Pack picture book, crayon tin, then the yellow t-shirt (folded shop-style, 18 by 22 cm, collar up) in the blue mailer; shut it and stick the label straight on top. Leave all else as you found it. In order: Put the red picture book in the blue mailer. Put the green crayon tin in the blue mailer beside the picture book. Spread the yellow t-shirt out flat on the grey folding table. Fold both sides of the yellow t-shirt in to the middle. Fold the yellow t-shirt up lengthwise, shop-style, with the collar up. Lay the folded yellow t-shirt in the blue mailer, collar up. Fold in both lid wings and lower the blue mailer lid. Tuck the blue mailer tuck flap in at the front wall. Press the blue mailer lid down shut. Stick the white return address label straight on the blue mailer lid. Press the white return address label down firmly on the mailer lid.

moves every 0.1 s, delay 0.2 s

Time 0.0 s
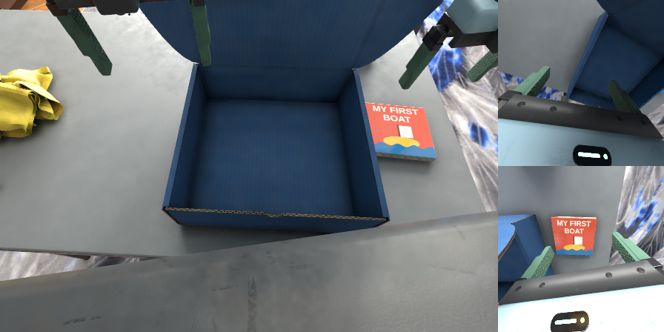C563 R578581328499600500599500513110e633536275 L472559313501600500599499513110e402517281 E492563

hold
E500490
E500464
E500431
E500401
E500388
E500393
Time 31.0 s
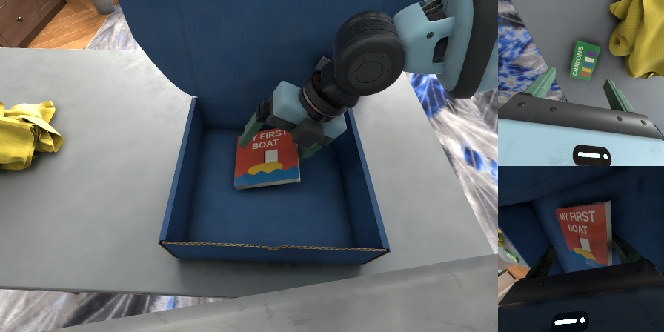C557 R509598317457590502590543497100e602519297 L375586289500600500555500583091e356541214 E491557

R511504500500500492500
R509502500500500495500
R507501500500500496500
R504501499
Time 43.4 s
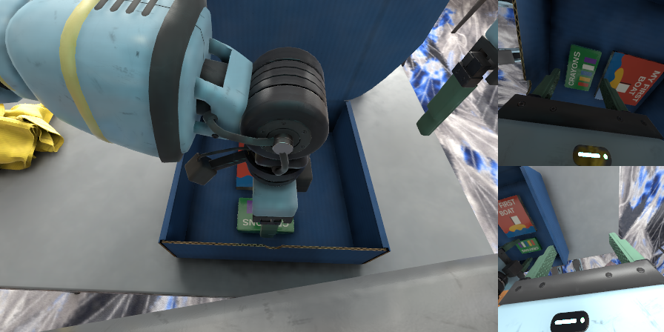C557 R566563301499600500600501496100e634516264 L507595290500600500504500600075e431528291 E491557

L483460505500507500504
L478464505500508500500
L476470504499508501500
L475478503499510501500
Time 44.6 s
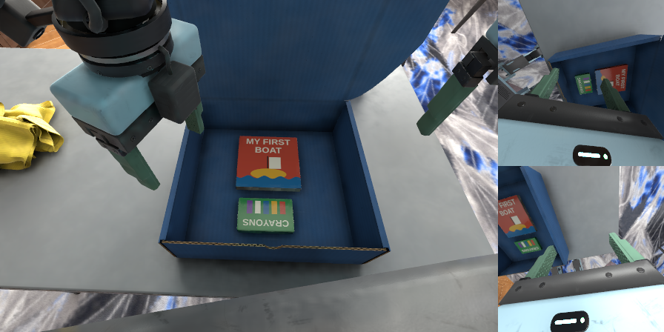C557 R566563301499600500600501496100e634516264 L478565294500600501546499589079e402517279 E491557

L457495501500514500500
L455496502500514500500
L454497502500513500500
L457498501499511501500e473509475
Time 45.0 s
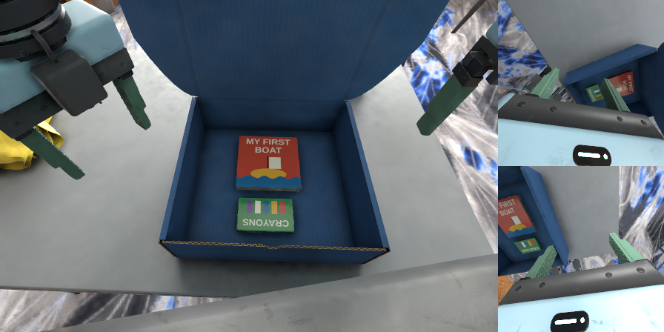C557 R566563301499600500600501496100e634516264 L458562295501600500565499576079e388521271 E491557

L462499501499510501500e478504476
L470499501500508501500e484506482
L479499501500505500500e489505487
L489500500500503500500
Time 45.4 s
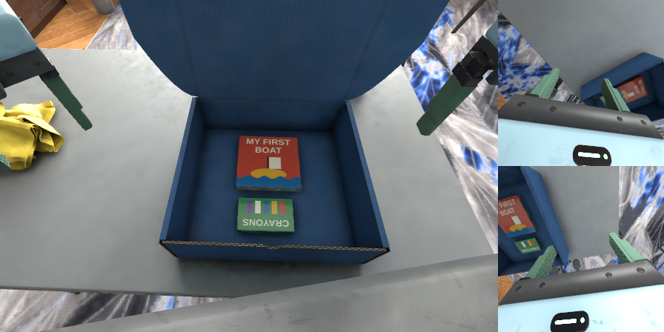C557 R566563301499600500600501496100e634516264 L440561296500600500577500564079e375525260 E491557

hold
hold
hold
hold
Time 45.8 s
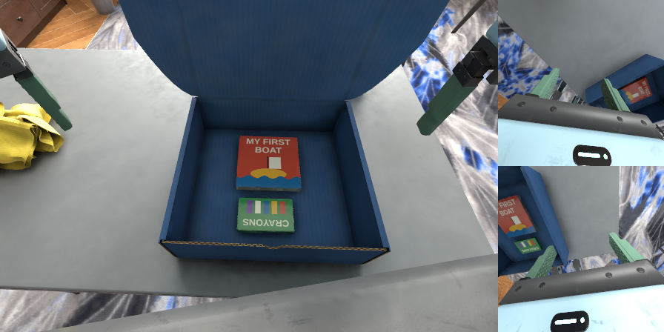C557 R566563301499600500600501496100e634516264 L436561296500600500579500561079e372526256 E491557

hold
B500501500
B500504499
B500507498
B500510498
B500513497
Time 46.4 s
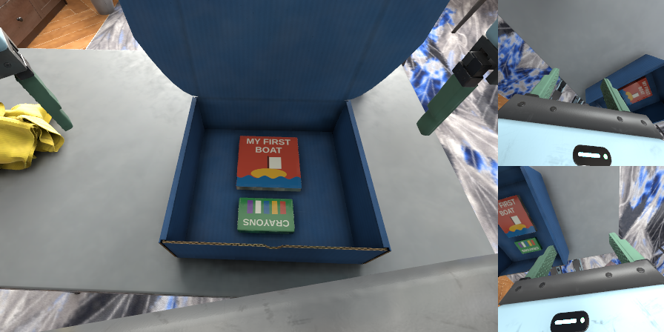C557 R566563301499600500600501496100e633516264 L436561296500600500579500561079e372526256 E491557

B500516496
B500518496
B500520496
B500523495
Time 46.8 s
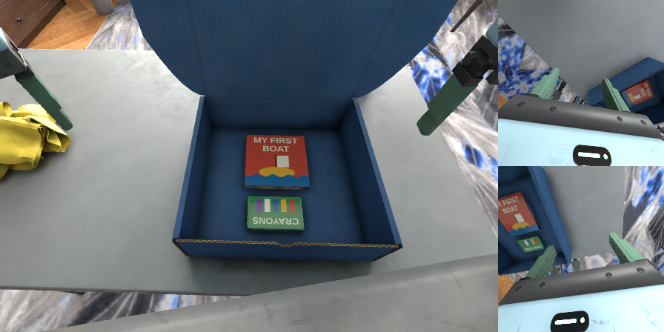C557 R566563301499600500600501497100e634516264 L436561296500600500579500561079e372526256 E491557

B500526494
B500528493
B500529493
B500531493
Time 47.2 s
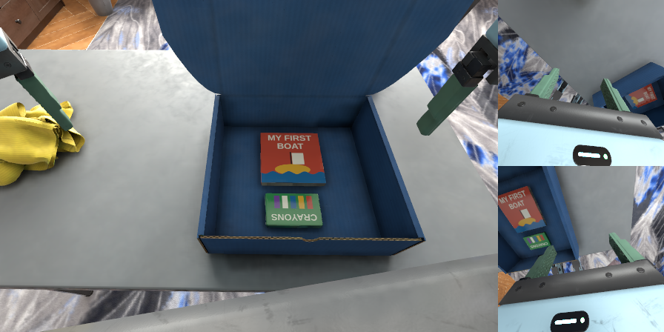C557 R566563301499600500600501496100e632516263 L436561296500600500579500561079e371526256 E491557

B500533493
B500535492
B500536491
B500537491
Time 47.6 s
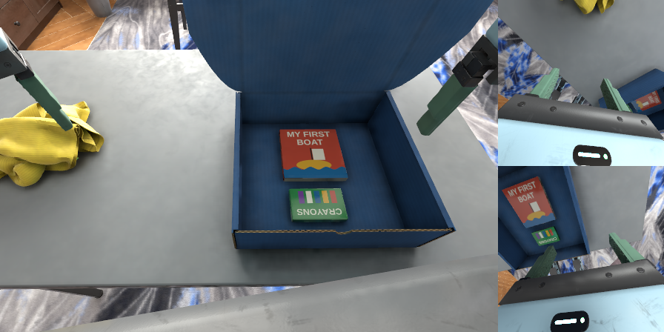C557 R566563301499600500600501496100e633516264 L436561296500600500579500561079e372526256 E491557

B499538491
B499539491
B500539491
B500540491
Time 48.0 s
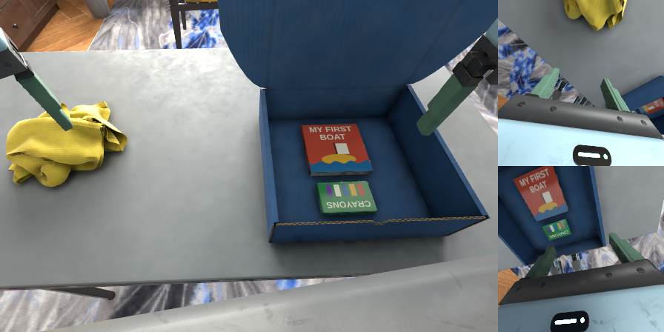C557 R566563301499600500600501496100e634516264 L436561296500600500579500561079e372526256 E491557

B500540491
B500539491
B500539491
B500539491
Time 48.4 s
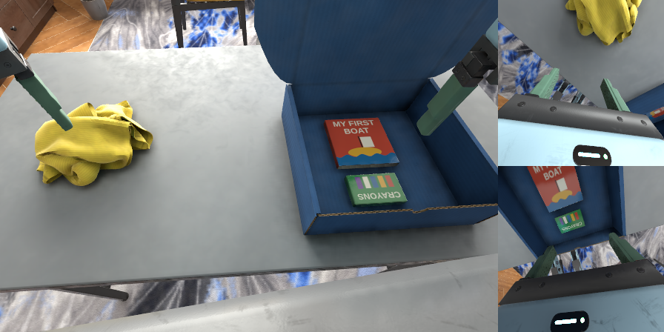C557 R566563301499600500600501496100e634516264 L436561296500600500579500561079e372526256 E491557

B500538491
B500536492
B500535492
B500534492
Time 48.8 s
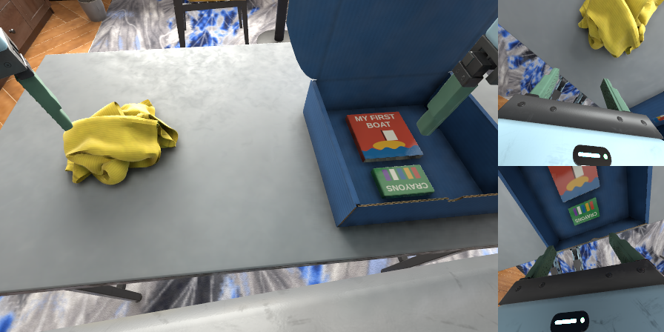C557 R566563301499600500600501496100e634516264 L436561296500600500579500561079e373526256 E491557

B500533492
B500532493
B500529494
B500526494
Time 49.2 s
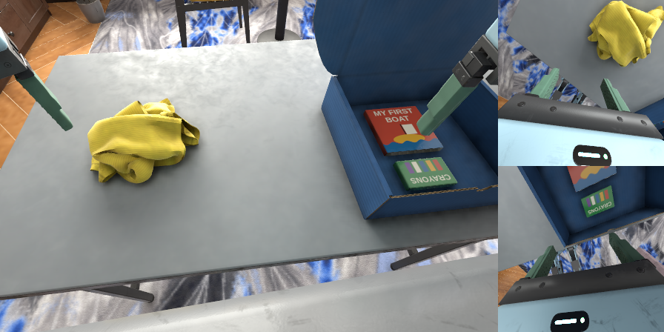C557 R566563301499600500600501496100e634516264 L436561296500600500579500561079e372526256 E491557

B500524494
B500522495
B500520496
B500517496
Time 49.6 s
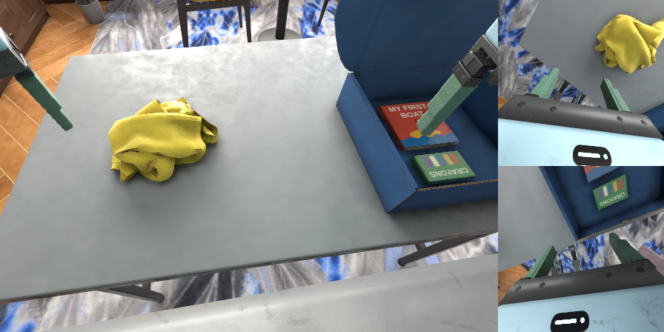C557 R566563301499600500600501496100e634516264 L436561296500600500579500561079e372526256 E491557

B500515496
B500512497
B500509498
B500506499
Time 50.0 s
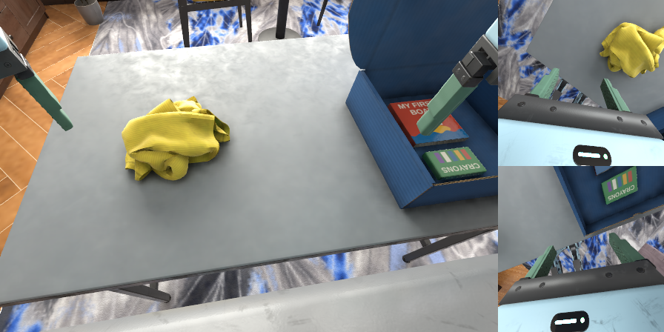C557 R566563301499600500600501496100e634516264 L436561296500600500579500561079e372526256 E491557

hold
hold
hold
hold
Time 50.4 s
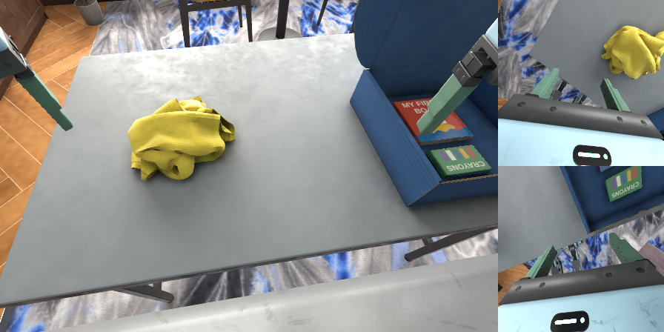C557 R566563301499600500600501496100e634516264 L436561296500600500579500561079e373526256 E491557

hold
E502499
E514495
E530490
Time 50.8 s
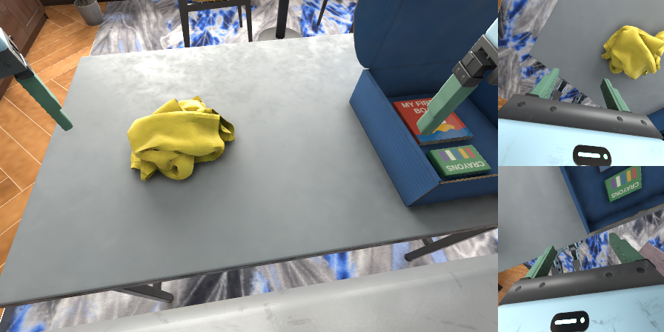C557 R566563301499600500600501496100e634516264 L436561296500600500579500561079e372526256 E491557

E538487
E529490
hold
hold
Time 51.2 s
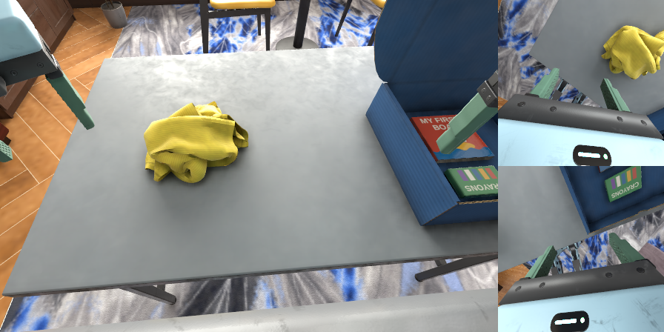C555 R572564294499600500599501487100e636517251 L442561301500600500585500553079e375527267 E497556

hold
hold
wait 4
R502500500
R504499500500501500500
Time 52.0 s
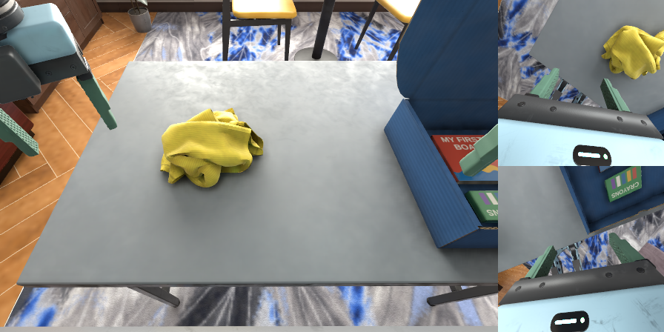C554 R575564290499600500598501482100e637517243 L446561304500600500587500549079e377527274 E500554

R505499500500502501500
R506499500501502501500e503501492
R508499500501502501500e503501491
R510498500501503501500e504503490
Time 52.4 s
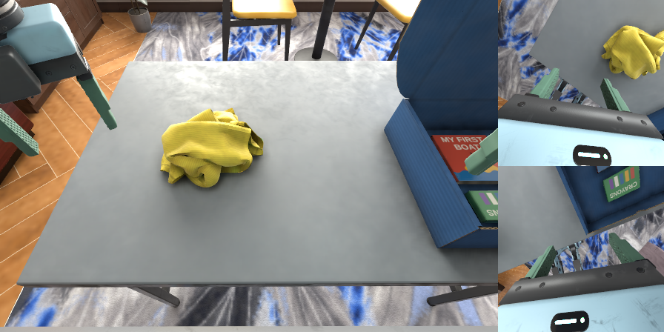C554 R577564290499600501598502480100e637518242 L446561304500600500587500549079e377527274 E500554

R511499501501503502500e504504489
R512499500501503502500e505506488
R513499500501504502500e505507488
R513500500501504503500e506510487
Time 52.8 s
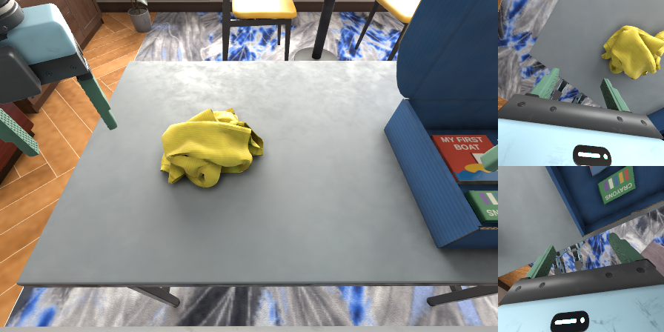C554 R581563290496600502597504476100e639519237 L446562304500600500587500549079e377527274 E500554

R513501499501504504500e506512486
R514501499500503504500e506513487
R513501499500503504500e506515488
R512503499501503505500e505516488
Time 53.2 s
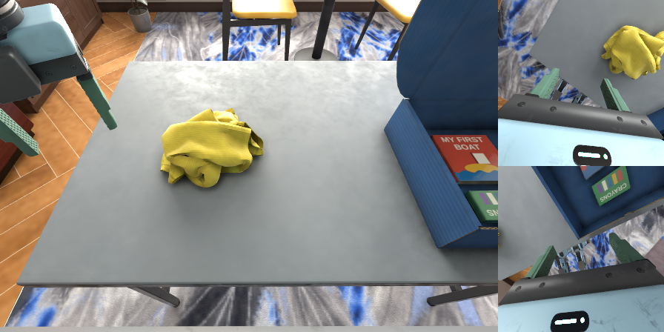C554 R587563290491600504595509470100e642523232 L446562304500600500587500549079e377527274 E500554

R510504500501502506500e505518489
R509505500501502507500e504520491
R507506500501501507500e503523494
R505507502501500507500e503525495
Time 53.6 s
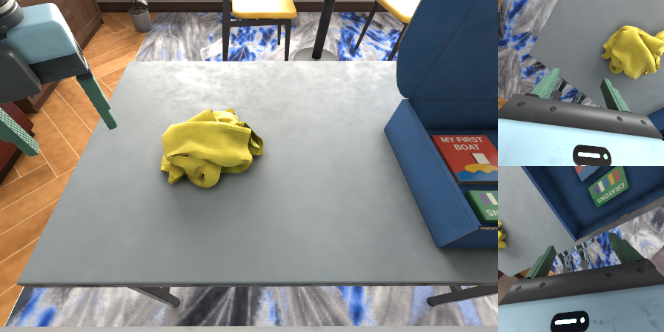C554 R592564290483598506593518467100e644531226 L446561304500600500587500549079e377527274 E500554

R502508503501499507500
R499508504501498508500e501524501 Le500499500
R496509505501497508500e500526505 Le500499500
R492508507501495508500e499526508
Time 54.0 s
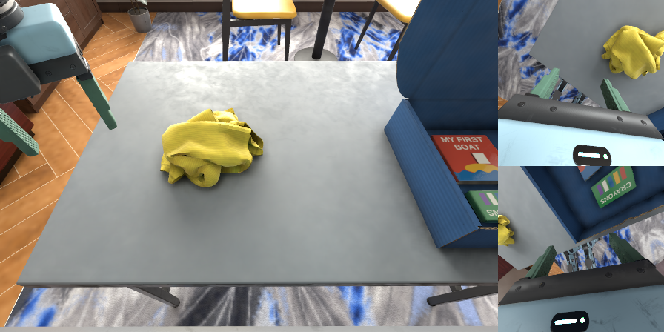C554 R594567290472596507590528468100e645541224 L446561304500600500587500549079e377527274 E500554

R489508508501494508500e497526512
R486506509501493507500e496525516
R483506510502492507500e493522521
R479505511502490506500e493520522
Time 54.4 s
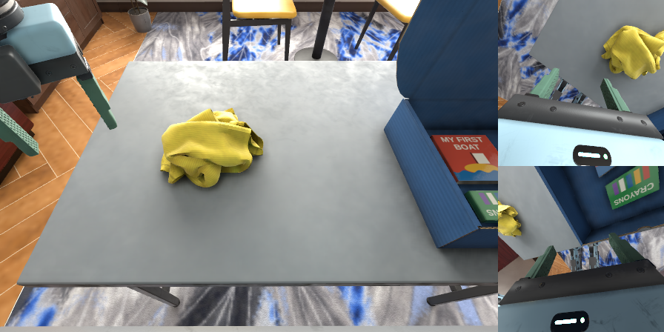C554 R590571294460592506588540475100e645553228 L446562304500600500587500549079e377527274 E500554

R477503511502489505500e491515526
R475501512502489504500e490514528
R473499512503488504500e488511530
R471498511503487503500e488507529
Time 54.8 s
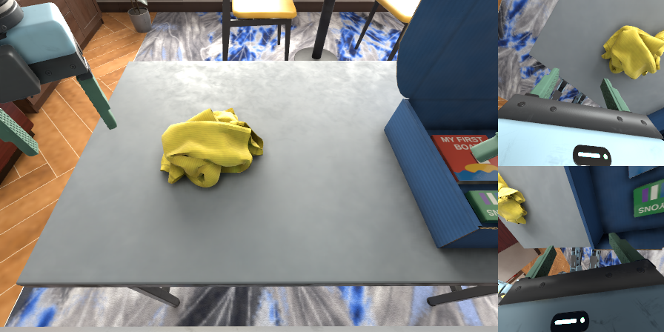C554 R581573298452588502587548490100e642561238 L446561304500600500587500549079e377527274 E500554

R470496510503486501500e486502532
R470495510503486500500e485499533
R470494509504486499500e485496531
R470493507504486497500e484492531
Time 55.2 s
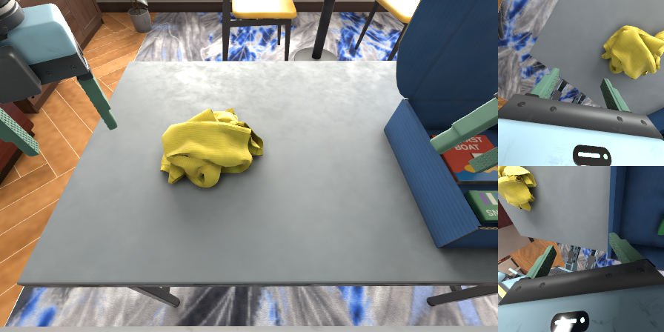C554 R568572303450586495586551509100e636565251 L446562304500600500587500549079e377527274 E500554

R471492506504487496500e484486530
R473492505504487495500e484484528
R475492504504487495500e483484526
R476492503504488494500e481482525
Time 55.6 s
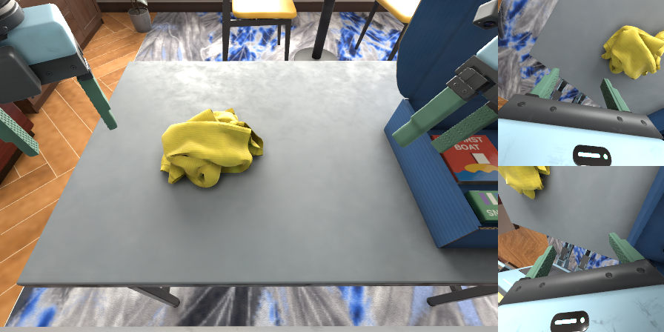C554 R555569306455589490584545530100e629561265 L446561304500600500587500549079e377527274 E500554

R478493503505489493500e482479522
R480493502505489492500e483477520
R482493501505490492500e484477517
R484493501504491492500e484477515
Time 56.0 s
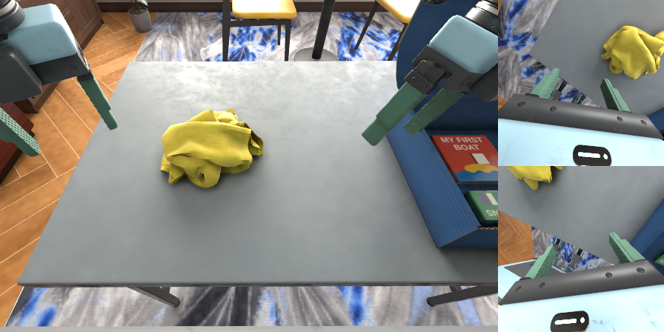C554 R545566308467594489581534548100e621553276 L446562304500600500587500549079e377527274 E500554

R487493502504492492500e484477513
R489494502504493492500e486477510
R490495501504494492500e487478508
R492495501504495493500e489481506
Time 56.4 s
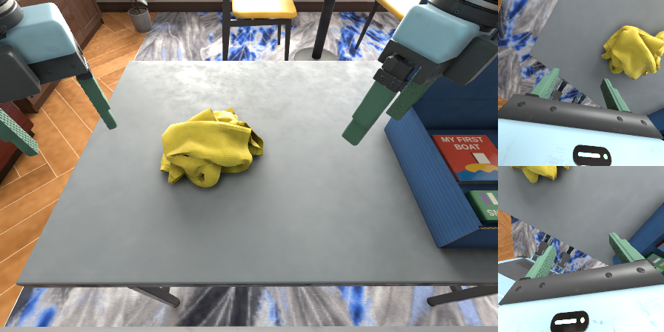C554 R538562308480598492577521560100e614542283 L446561304500600500587500549079e377527274 E500554

R493495501504495493500e489482506
R494496501503496494500e489483504
R496496501503497495500e491486503
R497497501502497495500e493488502
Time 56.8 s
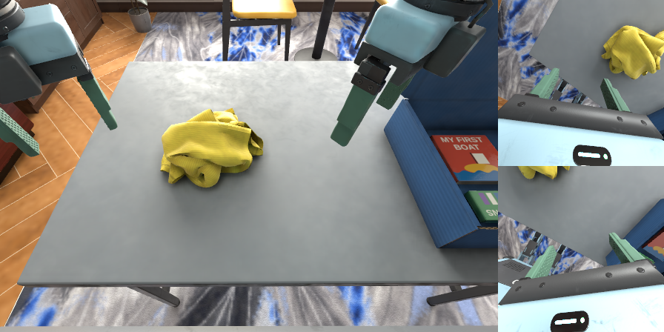C554 R535561309492600496574509567100e608534286 L446562304500600500587500549079e377527274 E500554

R498497501502498496500
R498498501502498497500
R498499501501499498500e498494500
R499499500
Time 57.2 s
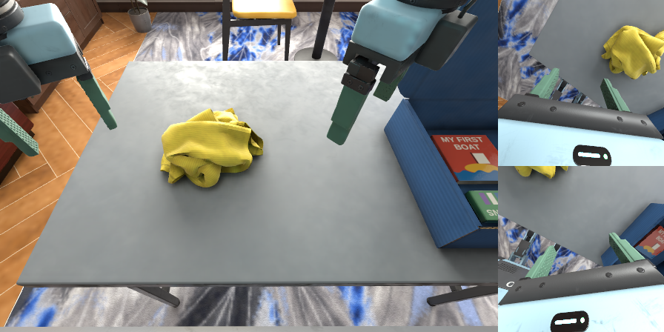C554 R534559309498600499571502570100e605528288 L446561304500600500587500549079e377527274 E500554

hold
hold
hold
R497504505500497500497e498496500
R493508510500494500491e495493501
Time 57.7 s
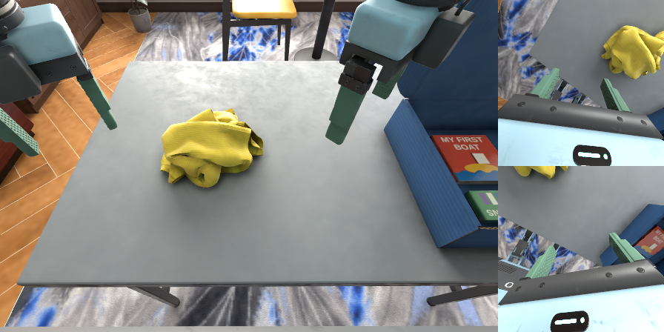C554 R533559309500600500571500570100e604526288 L446562304500600500587500549079e377527274 E500554

R488512514500491500493e489496505
R485514518500489500491e486505509
R484517522500487500500
R483519523500486500492
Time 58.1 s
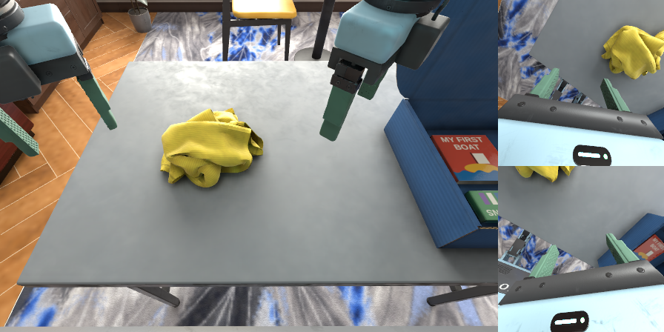C554 R531561312500600500567500575090e601525289 L446562304500600500587500549079e377527274 E500554

R482519523501485500500
R482518523501485500493
R482519523500486500500
R482519523500486500492
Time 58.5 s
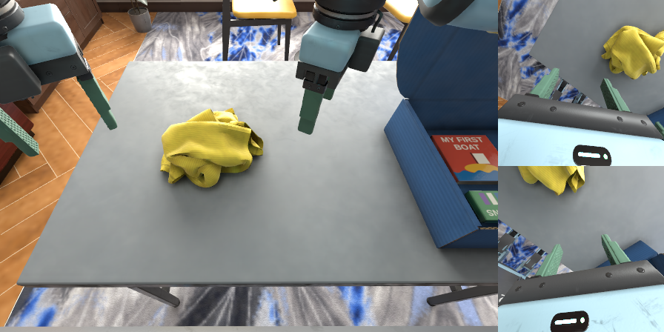C554 R524569321500600499550500586074e593529294 L446562304500600500587500549079e377527274 E500554

R482518523501486500500
R482518523501486500494
R483517521500487500500
R486515517500489500497e481505504
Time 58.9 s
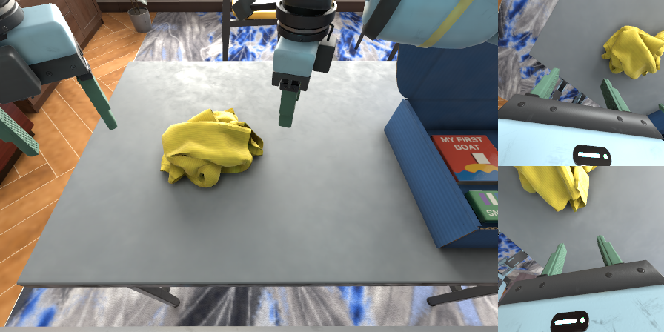C554 R515578333500600500528500596059e583534298 L446562304500600500587500549079e377527274 E500554

R490510513501492500500e487502502
R493506509501494501500e490500502
R496504505e495501501
hold
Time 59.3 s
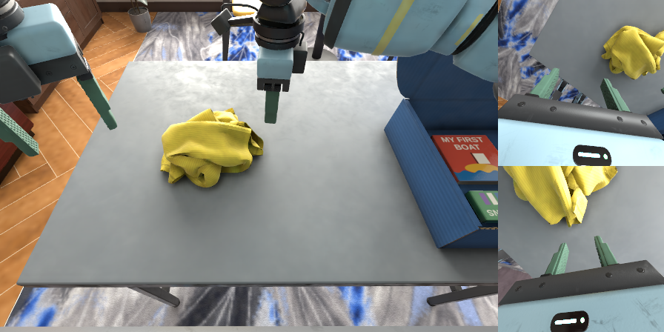C554 R509584341501600500511500599050e574537300 L446562304500600500587500549079e377527274 E500554

R500500500500500500500
hold
R500500499500500500506
R497504497500499500500
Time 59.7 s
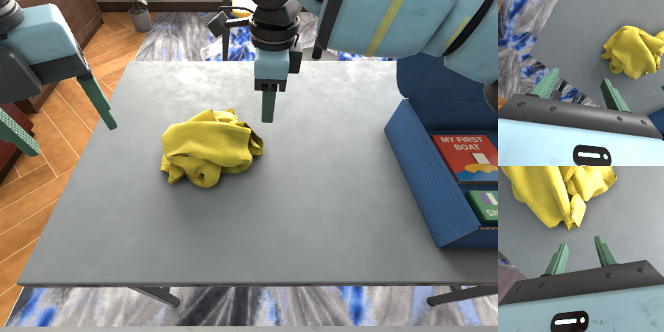C554 R508586342500600500508500600050e573537300 L446562304500600500587500549079e377527274 E500554

R494510495500498500514
R492516493500496500500
R492521493500495500506
R494525495500495500500
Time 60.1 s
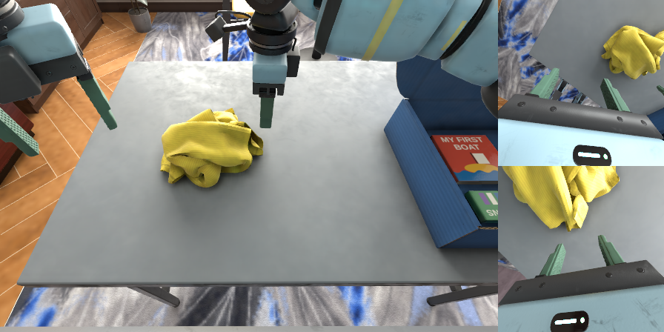C554 R507587341500600500507500600066e573538300 L446562304500600500587500549079e377527274 E500554

R496527497
R498525499500499500500
R499523499
R500518500
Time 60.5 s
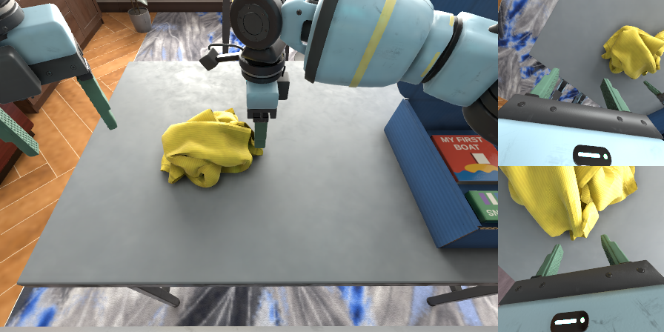C554 R505596338500600500500500600072e572544301 L446562304500600500587500549079e377527274 E500554

R500512500
R500506500
hold
hold
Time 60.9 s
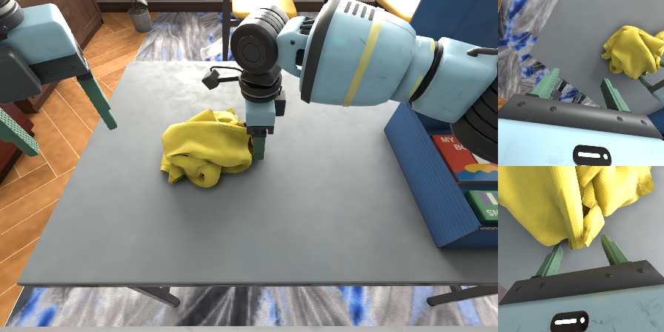C554 R504606338500600500500500600072e571548301 L446562304500600500587500549079e377527274 E500554

R500500500500500500460
R500500500500500500460
R500500500500500500460
R500500500500500500460
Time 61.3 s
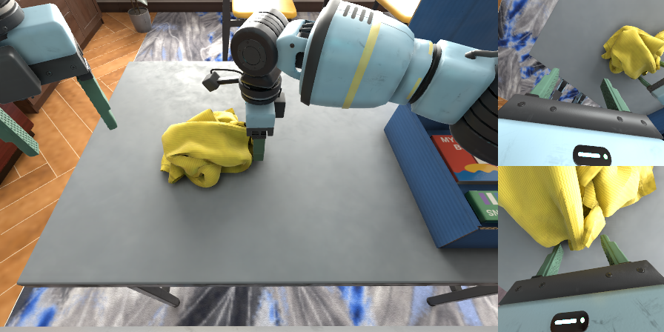C554 R504606338500600500500500600064e571549301 L446562304500600500587500549079e377527274 E500554

R500500500500500500490
R500500500500500500490
R500500500500500500495
R500500500500500500483
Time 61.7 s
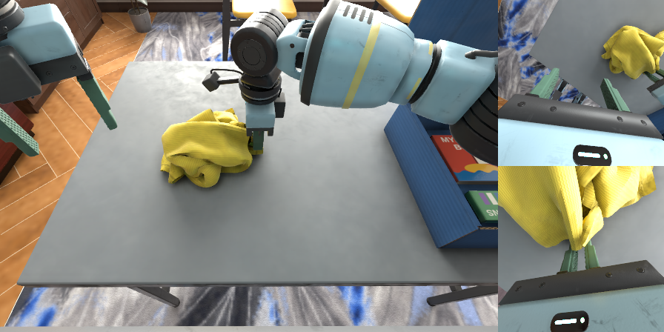C554 R504606338500600500500500600010e571549301 L446562304500600500587500549079e377527274 E500554

hold
hold
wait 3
R500492500500500501500e502493500
R499483500500500502500
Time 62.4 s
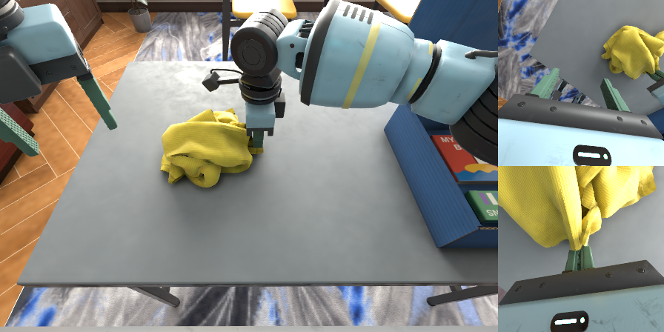C554 R504606338500600500500500600003e571549301 L446562304500600500587500549079e377527274 E500554

R498473500500500504500
R498468499500500505500
R497462498500500506500
R496460498500500506500
